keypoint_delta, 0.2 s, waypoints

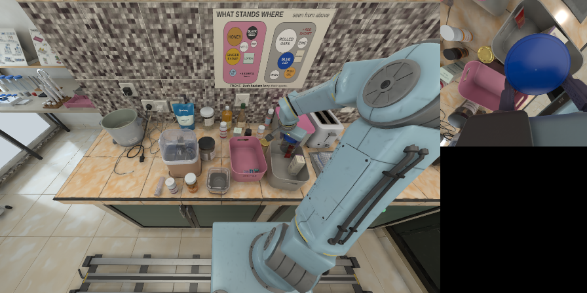R 287 473 476, 20 96 19, 70 0 -71, 63. Base. Head 0 49. Camera 1557, 0 75 66, 100 0 0

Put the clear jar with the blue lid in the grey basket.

R506502468520500493493500493 B500500500
